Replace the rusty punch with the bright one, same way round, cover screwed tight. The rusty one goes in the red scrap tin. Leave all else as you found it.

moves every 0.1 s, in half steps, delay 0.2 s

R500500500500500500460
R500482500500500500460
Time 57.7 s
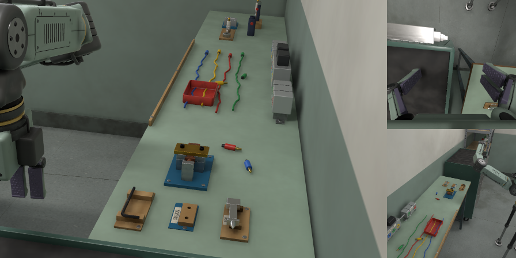C527 R444597368500600500505500600120e444558455

R500456500500500500460
R501434510500500500460
R506424529500502500460
R515438560500504500460e492474548
R522472596500506500460e499488585
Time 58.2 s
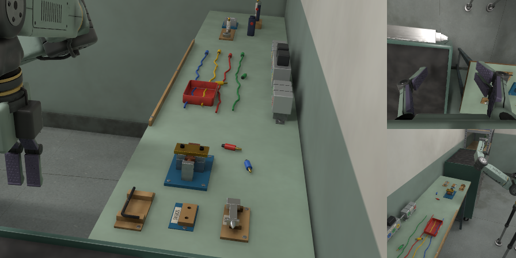C527 R444584371500600500505500600091e442553456

R528496615500506500460e504508605
R529504621501506502460e501518610
R528506617502506501460e495520603
R529508621502506499463e489524603
R529510619500506500500e477518604
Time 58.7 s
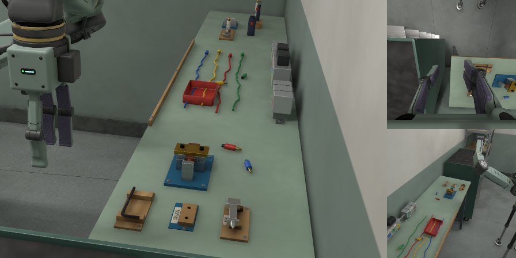C527 R452581400500600500511500599045e441555483

R529514621501506502500e463506606
R526518617502506501500e459508599
R526520615502506501500e449502593
R528520617502506501500e445506588
R527518613502506499500e441502579
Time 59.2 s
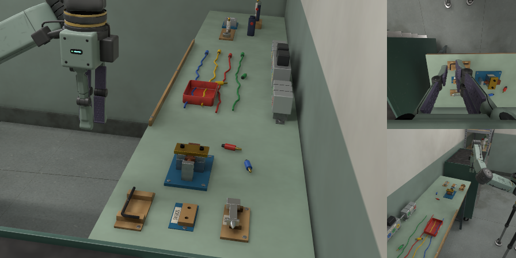C527 R459585432500600499517501599017e432558511

R525518605502506499500e443502570
R522516596500506500500e453510556
R519514584500504500500e458506545
R518512572502504499500e456492535
R510508545e470490519
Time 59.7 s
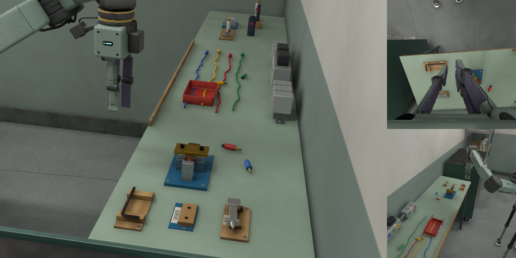C527 R466590459500600499522501598017e418560529

R503504520
hold
hold
hold
B505502500
B517506500
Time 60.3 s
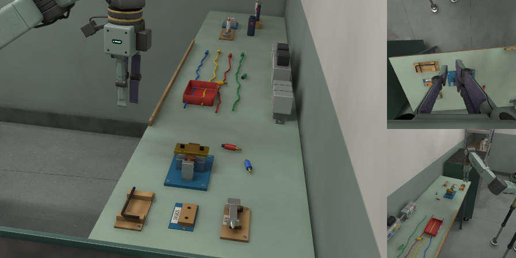C527 R467591465500600500523500597017e414559532

B532511500
B543514500
B549516500
B548516500
B541514500
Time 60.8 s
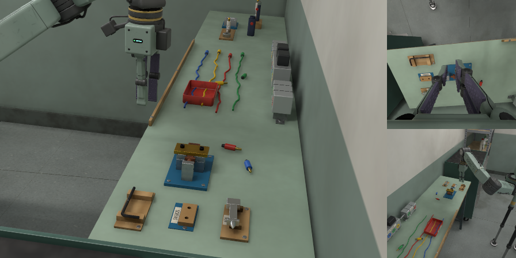C527 R485591470500600500523500597017e431559537

B527509500
R498496499500500500500 B511504500
hold
hold
hold
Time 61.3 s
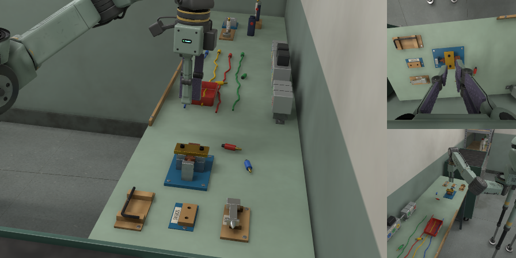C527 R498591474499600500523500597017e445559540

hold
hold
hold
R498508501500542500500e505514503
R496516501500584500500e502514506
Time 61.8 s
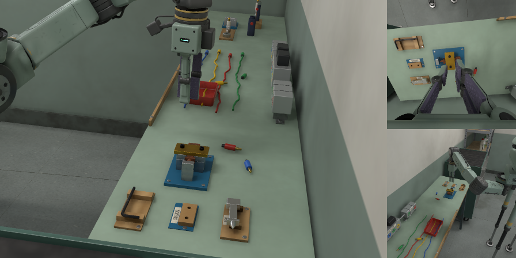C527 R498591474500600500526500596017e444559540

R496522501500600500500e502514506
R496520501500604500500e498508507
R496520499500604500500e493502506
R496520499500602500500e495506505
R496518501500600500500e497508505
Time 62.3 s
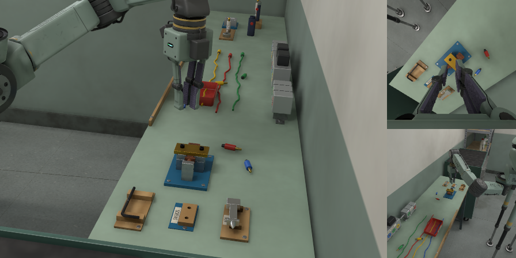C527 R497596474500600500590500544017e444562542

R496520501500600500500e498510507
R496520501500602500500e497506505
R496520501500602500500e499510504
R496518501500600500500e497508505
R496518499500600500500e499510504
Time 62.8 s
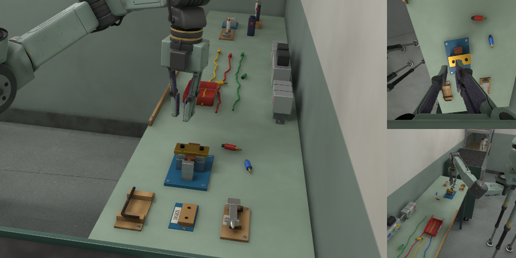C527 R496602474500600500583500444017e443565543

R496518499500602500500e497506505
R496520501500602500500e497508505
R496520501500602500500e495504505
R496518501500596500500e497504503
R498510501500560500500e499504502
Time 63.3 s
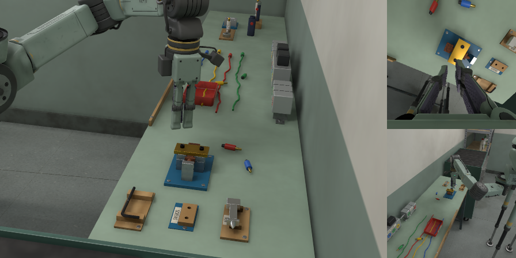C527 R494607474500600500503500400017e443567545

R500504500500520500500e500502500
hold
hold
R499500498
R501502496
R502506493
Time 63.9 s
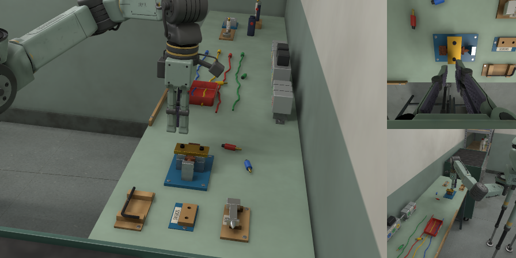C527 R494608474500600500486500401017e442567545

R504508493
R504508493
R503508495498500501500
R501510498
R500512500
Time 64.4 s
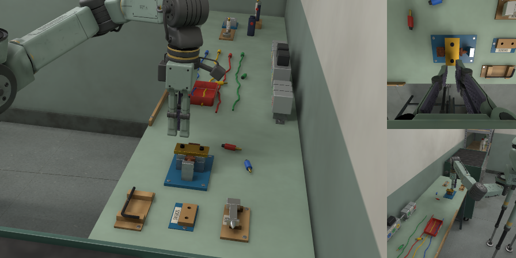C527 R495610472500600500486500401017e444568544

R500512500
R500510500
R500510500
R500512500
R500512500
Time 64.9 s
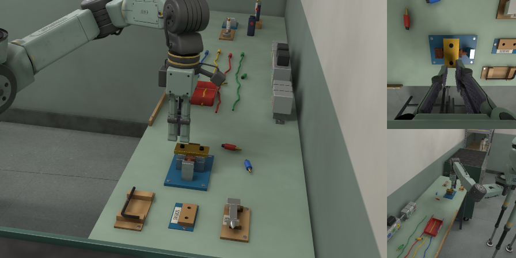C527 R495613472500600500486500401017e444570545

R500512500
R500512500
R500510500e500500500
R500510500e498498501
R500512500
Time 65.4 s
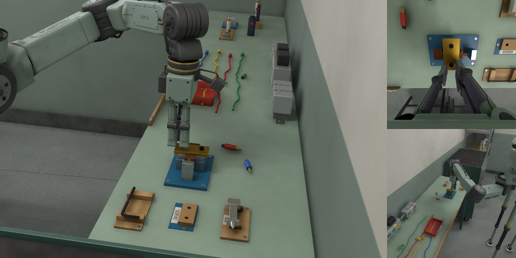C527 R495616472500600500486500401017e444571545

R500512500
R500510500
R500500500
hold
hold
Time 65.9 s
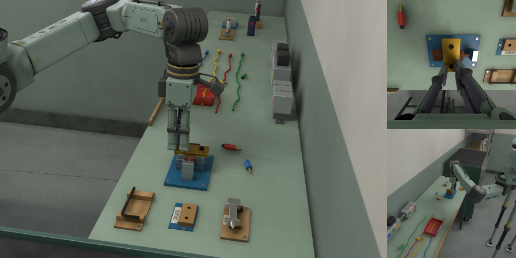C527 R495617472500600500486500401017e444572545

hold
hold
hold
R500500500500500500483
hold
hold
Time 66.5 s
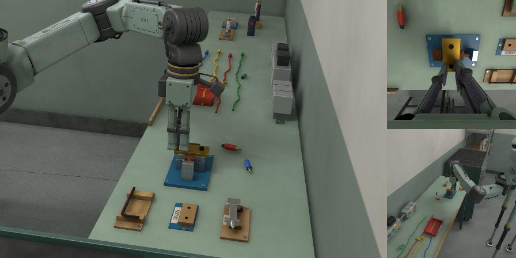C527 R495617472500600500486500401016e444572545

hold
hold
hold
hold
hold
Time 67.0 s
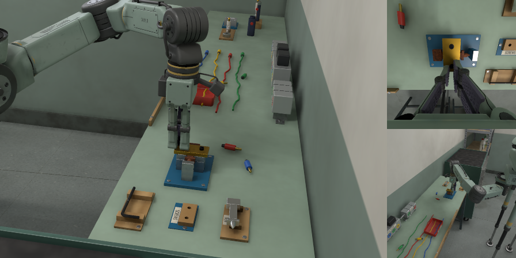C527 R495617472500600500486500401008e444572545

R499500498500480500500
R501498496500434500500e495476495
R501498496501400502500e492460492
R503498495500388500500
R503498495500386500500e491460490
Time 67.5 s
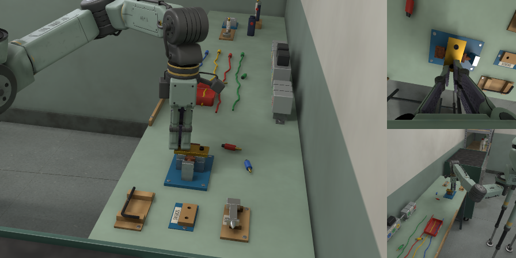C527 R495617471499600500528500404007e443567544

R505498496500388500500e498484494
R506498498502386499500
R506498498502388499500e507504496
R506498500500386500500
R507498502500388500500e503500497
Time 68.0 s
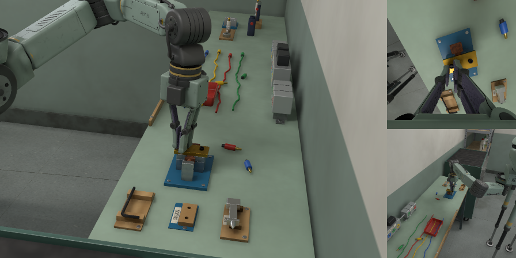C527 R497617470500600500598500478007e443563543

R505498503500384500500
R505498505500386500500e502504499
R504498505501388502500
R504498505501388502500e500498500
R502498508502388501500e500498500
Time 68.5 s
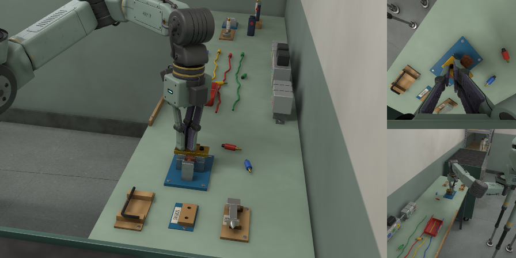C527 R498617471500600499558501582007e443563543

R500498508502386499500e499504502
R498498507502386499500e497502503
R498498507501388502500
R496498507501386502500e495498504
R495498505500388500500e495500504
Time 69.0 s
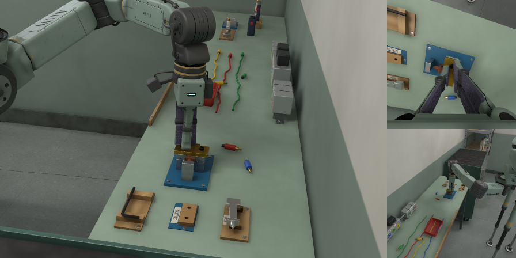C527 R499617473500600500466500594007e442562543

R495498504500386500500e497506505
R493498504500384500500
R492498502501386502500e495498504
R494498500501388502500e496492499
R494498500501406502500
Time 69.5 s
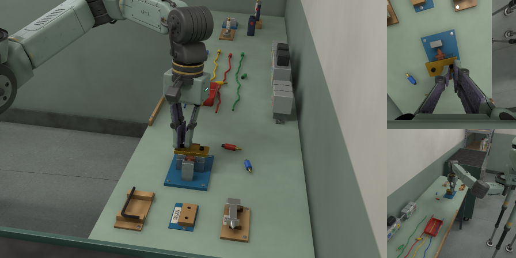C527 R497617474500600500401500516007e441562544

R498498499500454500500
R498498501500488500500
R500498500
hold
R500498500500500500510
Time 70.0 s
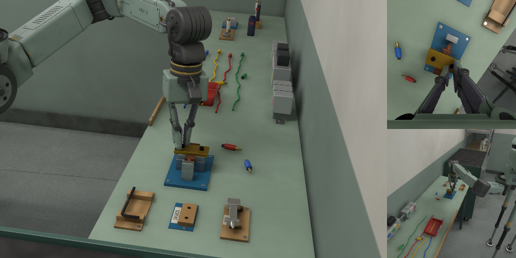C527 R496617474500600500403500474007e440560544

R500498500500500500507
hold
hold
R502500499500522500500
R504500501500568500500
R506500500500604500500e516538506
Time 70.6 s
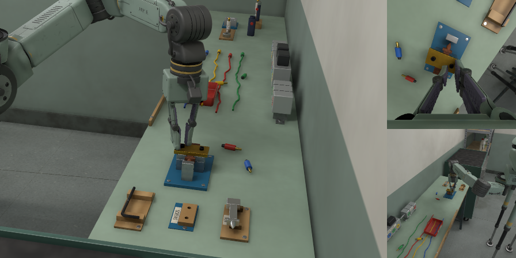C527 R496617474500600500403500476015e440560544

R506502498500616500500
R505500496500616500500e519538501
R503500495500618500500
R503502497500616500500e516530498
R503502495500614500500e505500496
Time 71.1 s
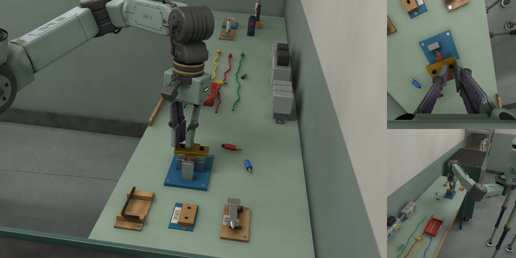C527 R498617473500600500425500566015e445571545

R502500493500618500500e505500496
R500500494500618500500e503498497
R500502494500616500500e503498497
R498500494500616500500e502500499
R496500495500618500500e500498500
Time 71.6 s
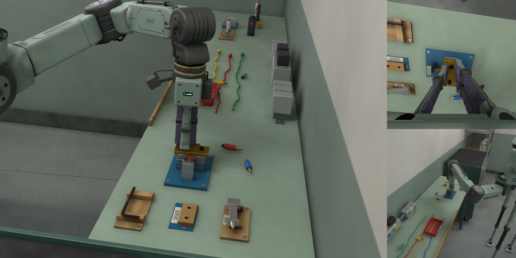C527 R498617472499600500523500597015e447572544

R495500495500616500500e501506502
R493500498500616500500e498498501
R493500498498616501500e496496501
R494500500498618501500e495498504
R494500502500616500500e497500503
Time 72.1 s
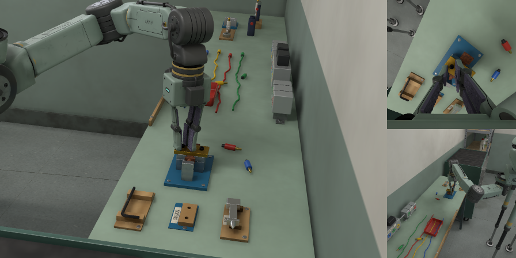C527 R497617471500600500599500513015e446572544

R494500502500616500500e499504502
R495500504500618500500e495498504
R497500505500618500500e495504505
R497500505500616500500e493494504
R497500505498618501500e495500504
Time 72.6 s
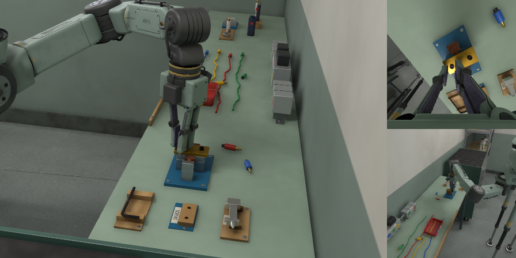C527 R496617471500600500566500425015e445572544

R500500506500616500500e495498504
R500500506500596500500e493494504
R501500502500548500500
R500500500
hold
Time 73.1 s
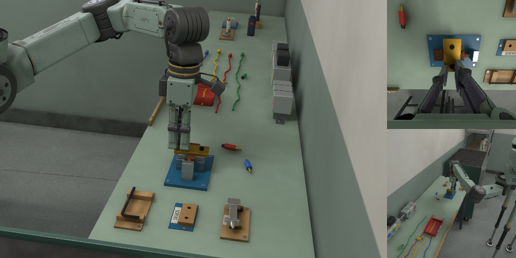C527 R495617473500600500476500403015e444571545

hold
R500500500500500500493
hold
hold
hold
R500500500500478500500e494490502
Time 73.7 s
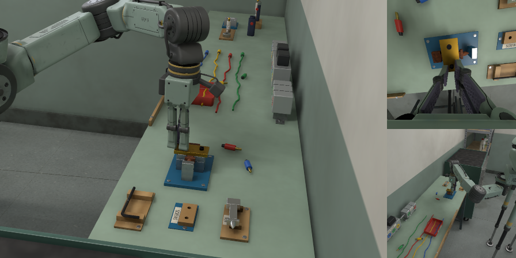C527 R495617472500600500474500403008e444572545

R499500498500432500500e489472499
R499500496500398500497
R501500496500384500500e487456491
R503500495500384500500e491462490
R503500495502384499500e500486494
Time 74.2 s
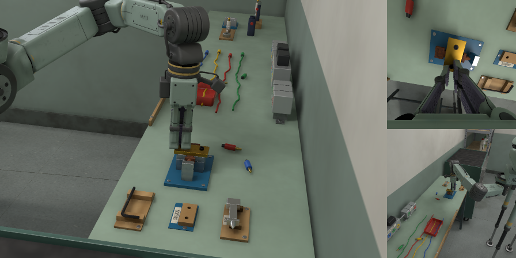C527 R495617472500600499528499404008e442565544

R503500497502384499500e507498494
R506500498500384500500e505500496
R506500500500382500500e503500497
R506500500500382500500e505502496
R505500503501382502500e503500497
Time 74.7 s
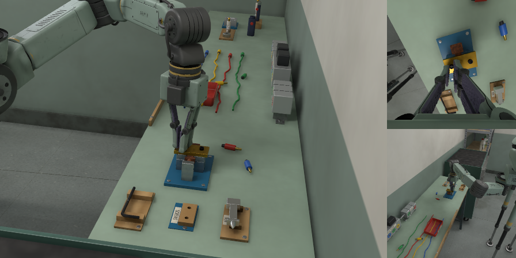C527 R497617470500600500598500480008e443563543

R505500505500382500500e502500499
R504500505500386500500
R504500505500384500500e498500501
R502500506501384502500
R502500508501382502500e501506502
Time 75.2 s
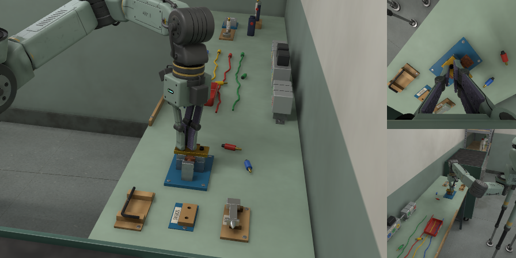C527 R498617471500600499563500578008e443562543

R500500508500386500500e497502503
R498500507500386500500e497506505
R498500507502384501500
R495500505501386502500e497500503
R495500505500382500500
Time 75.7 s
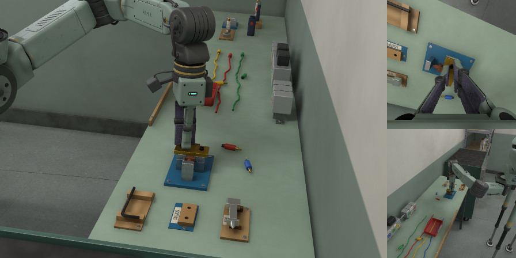C527 R498617473500600499460501591008e442562543

R493500504500384500500e495504505
R493500504501384502500e497502503
R492500502501384502500e489478497
R494500502502406499500e486466494
R496500501502450499500
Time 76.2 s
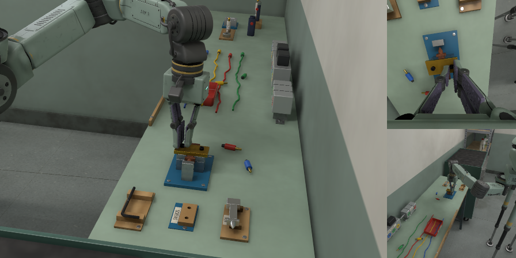C527 R497617474500600499400500507008e440560544

hold
hold
R501500502501500502507
hold
R501500502500502500500
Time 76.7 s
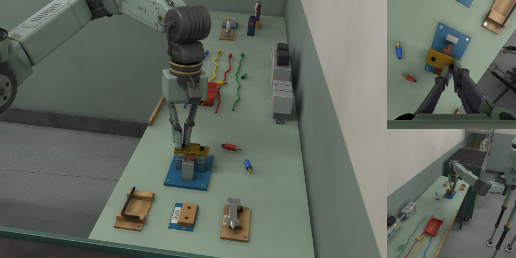C527 R496617473500600500404500474008e439558543

hold
hold
hold
R500500500500506500500
R502500499500544500500
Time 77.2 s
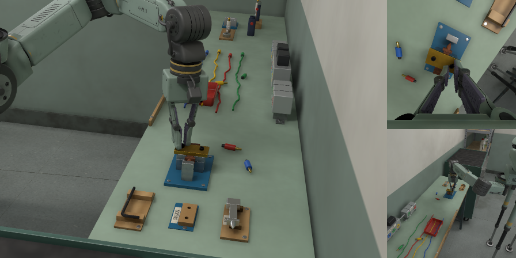C527 R497617474500600500404500474015e439558544

R504500499500590500500e516532504
R506500498500610500500
R506500498500616500500
R505500496500618500500e521540500
R505500495500616500500
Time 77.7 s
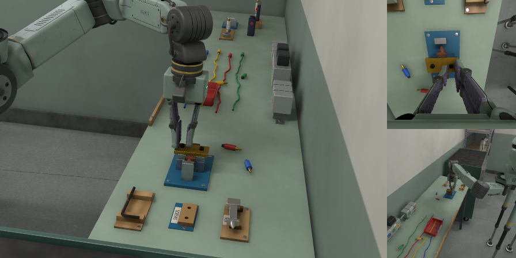C527 R497617474500600500408500538015e443567545

R505500495500618500500e518532497
R503502495500614500500e507506496
R500502494500614500500e503498497
R498500492499616498500e501496498
R498500494499614498500e501496498
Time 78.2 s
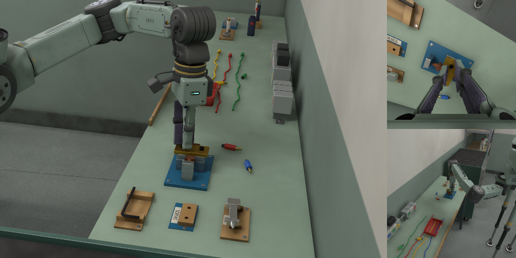C527 R498617472500600500492500600015e446572544

R497500497500618500500e506508498
R496500495500618500500e501496498
R496502495500616500500e501498498
R493500498500618500500e500502500
R494500500500618500500e497500503
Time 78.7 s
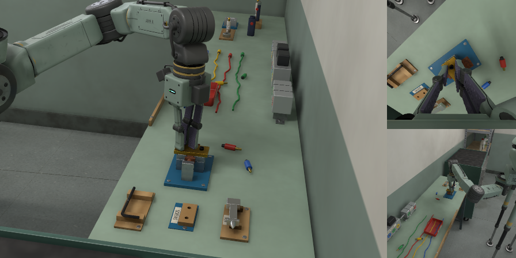C527 R498617471500600500589500545015e447572544

R494500502499618498500e499506502
R494500502500616500500e495496504
R494500502500616500500e497502503
R495500504500616500500e493494504
R497500505500616500500e495498504
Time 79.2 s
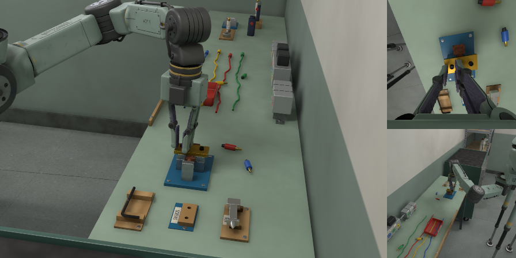C527 R496617471500600500587500450015e446572544

R497500505500616500500e495498504
R497502505500616500500e493502506
R500500506500610500500e499512504
R501500504500572500500
R501500502500528500500
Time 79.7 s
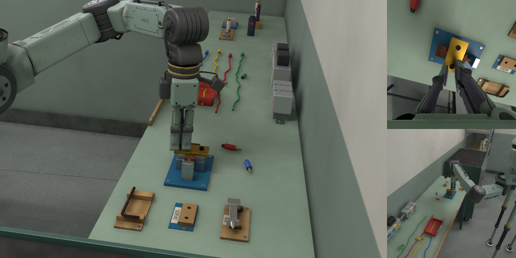C527 R495617472500600500496500400015e445573545

hold
hold
R500500500500500500493
hold
hold
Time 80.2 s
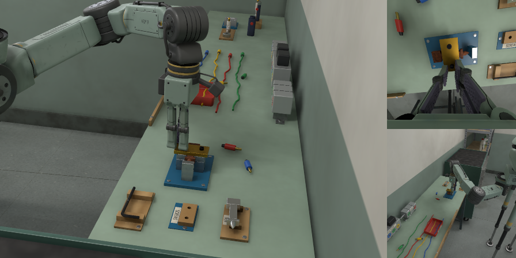C527 R495617473500600500474500403015e445574545

hold
R500500500500494500500
R501500498500456500497e496484499
R501500496500410500500e493468496
R503500495500388500500e490460494
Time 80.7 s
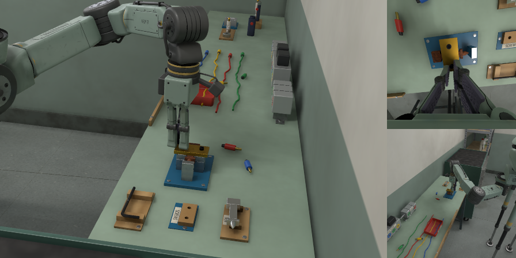C527 R495617472500600500487500401008e445573545

R503500495500384500500e490458492
R505500495500382500500e489456491
R505500496500384500500e494474493
R506500498500384500500e499490496
R506500498500384500500e505498495
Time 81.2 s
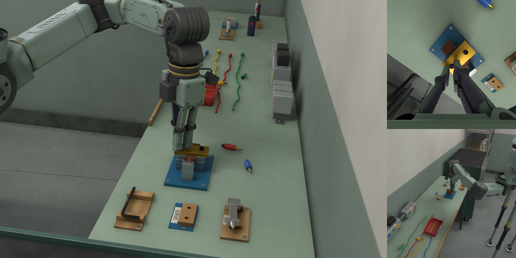C527 R496617471500600500574500433008e442563543

R506500500502382499500e505500496
R507500502500382500500
R505500505500382500500e501498498
R505500505501382502500
R504500505501382502500e502504499
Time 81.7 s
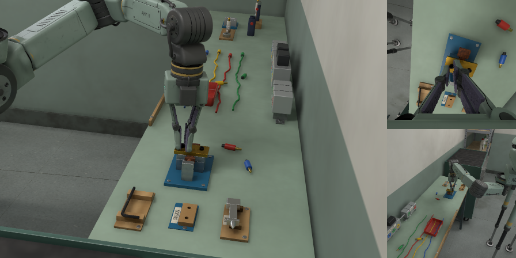C527 R498617470500600499594500534008e443563543

R502500506500384500500
R502500508500384500500e499508504
R500500506501384502500
R498500507501384502500e499502502
R498500507502384501500
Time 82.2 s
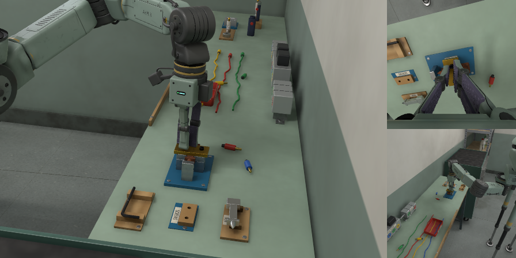C527 R499617472500600499512501599008e442562543

R495500505501384502500e497506505
R495500505500384500500
R493500504500382500500e497508505
R492500502500382500500e493498504
R494500500500386500500e489476497
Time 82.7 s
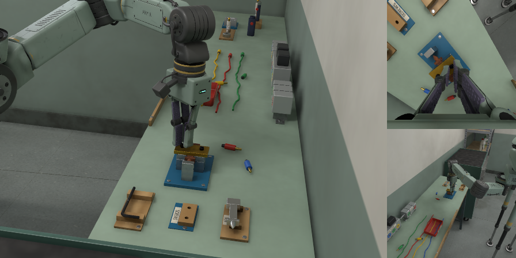C527 R498617474500600500412500547008e441563544

R494500500501390502500
R496500499501428502500e497490497
R498500499500470500500
hold
hold
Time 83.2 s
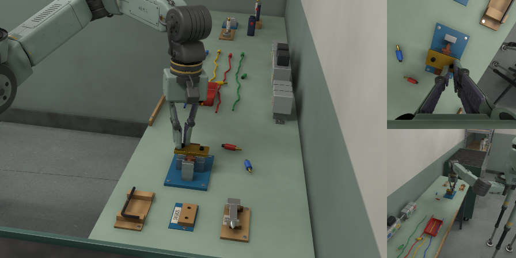C527 R496617474500600500403500474008e439559544

R500500500500502500507
hold
hold
hold
R502502499500504500500
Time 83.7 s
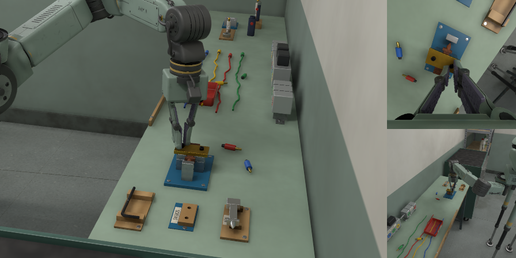C527 R496617474500600500403500474014e439559544

R502500499500544500500
R504500501500590500500e514534506
R506500500500612500500
R508500498500616500500
R507500496500614500500e520538499
